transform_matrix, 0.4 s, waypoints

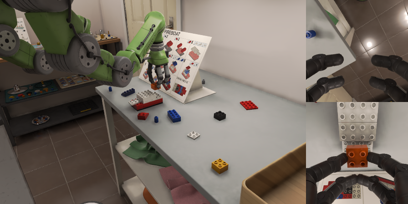R 536 -7 86, 1 0 -100, 13 99 1, 25, tips 18 -20 146, 18 21 147, -18 5 141, -18 -5 141. L 379 361 76, 0 0 -100, -76 65 0, 37, tips 18 26 130, 18 -26 131, -18 -26 130, -18 26 131. Base. Camera -69 -765 469, 54 72 -44, 78 -62 -7
right matrix: -0.992 0.127 0.014 0.536 0.127 0.992 0.003 -0.007 -0.013 0.005 -1.000 0.086; gripper: 0.025; thumb: 0.018 -0.020 0.146; index: 0.018 0.021 0.147; middle: -0.018 0.005 0.141; ring: -0.018 -0.005 0.141
left matrix: -0.653 -0.757 -0.001 0.379 -0.757 0.653 -0.002 0.361 0.002 0.000 -1.000 0.076; gripper: 0.037; thumb: 0.018 0.026 0.130; index: 0.018 -0.026 0.131; middle: -0.018 -0.026 0.130; ring: -0.018 0.026 0.131
base: 0.000 0.000 0.000

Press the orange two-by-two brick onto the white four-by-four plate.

right matrix: -0.988 0.153 0.002 0.537 0.153 0.988 0.012 -0.007 0.000 0.012 -1.000 0.067; gripper: 0.010; thumb: 0.019 0.007 0.134; index: 0.019 -0.016 0.127; middle: -0.018 -0.015 0.130; ring: -0.018 0.014 0.130
left matrix: -0.653 -0.757 -0.001 0.379 -0.757 0.653 -0.002 0.361 0.002 -0.001 -1.000 0.076; gripper: 0.036; index: 0.018 -0.025 0.130; ring: -0.018 0.027 0.130
